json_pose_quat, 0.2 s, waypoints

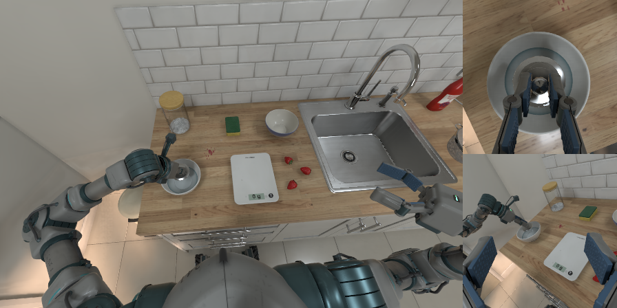R 213 -326 1284, 71 69 -13, 62 -71 -35, 96. L 437 130 1023, 40 -20 -89, -46 -89 -1, 19. Base. Camera 78 -11 1648, 54 -7 -84, -14 -99 0
{"right": {"position": [0.213, -0.326, 1.284], "rotation": [0.351, -0.737, -0.154, -0.556], "gripper": 0.096}, "left": {"position": [0.437, 0.130, 1.023], "rotation": [0.051, 0.945, -0.231, 0.225], "gripper": 0.019}, "base": [0.000, 0.000, 0.000]}

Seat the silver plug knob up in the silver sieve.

{"right": {"position": [0.213, -0.326, 1.285], "rotation": [0.351, -0.737, -0.155, -0.557]}, "left": {"position": [0.478, 0.076, 1.061], "rotation": [0.046, 0.946, -0.158, 0.281], "gripper": 0.000}}
